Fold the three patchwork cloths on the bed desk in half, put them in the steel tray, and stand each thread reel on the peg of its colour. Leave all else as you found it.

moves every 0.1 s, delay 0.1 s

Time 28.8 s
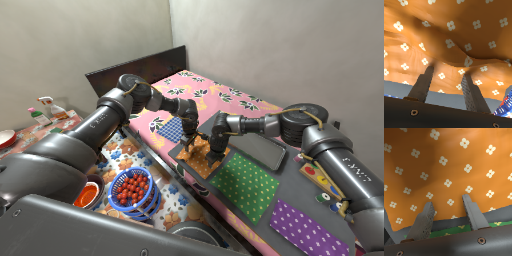C547 R530665336500600501570499572047e578566315 L496664363500600500441500419047e451559342 E512547

L496503516501510500500
R501503500 L496503513501508501500
L497503509501505501500
L498503506
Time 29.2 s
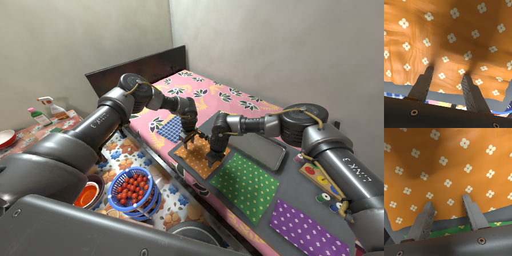C547 R530664336500600501570499572047e579566315 L495664368500600500431500428047e452558342 E512547

hold
L499503504500500500500
hold
hold
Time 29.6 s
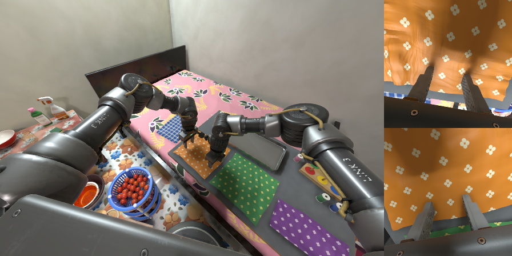C547 R530664336500600501570499572047e579566315 L495664368500600500431500428047e452558342 E512547

hold
R501503501499500500496 L500503503501500500496
L501503503
R501503501499500500492 L502503503500500500490
R502503502
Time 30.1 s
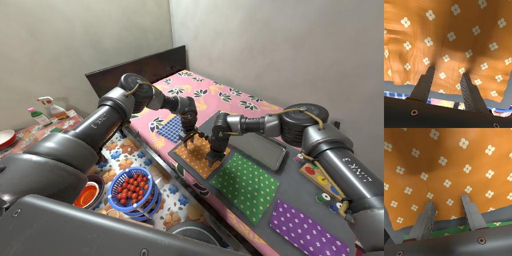C547 R531664337500600500570500572037e579566315 L495664368500600500431500428038e453559342 E512547

R502503502500500500490 L502503502500500500490
L502503503
R501503501500500500490 L501503502500501500490
L502503502
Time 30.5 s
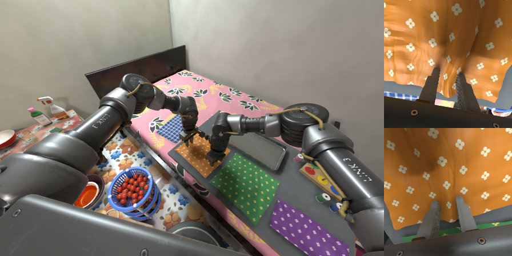C547 R531664337500600500570499572020e579566315 L496664369500600500431500428021e453559342 E512547

R502503502499500500491 L501503502500500500491
L502503502
R502503501500500500497 L501503502500500500497e499507500
Le498507500
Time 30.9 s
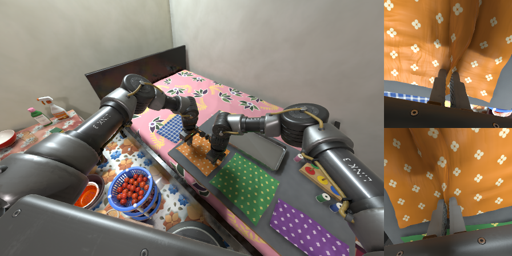C547 R531664338500600500570500572002e579566315 L496664369500600500431500428004e454560342 E512547

R502503501500500500506 L501503502500500500505
R502503501500500500495 L501503502500500500495
hold
hold
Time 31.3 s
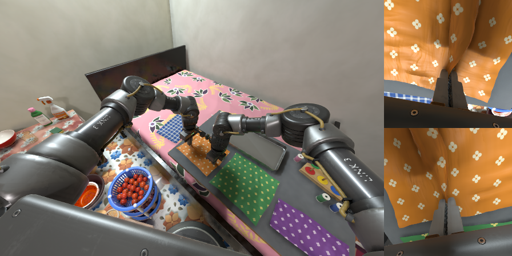C547 R531664338500600501570500572006e579566315 L496664369500600500431500428002e454560342 E512547

L501503502
hold
R502503501
hold
hold
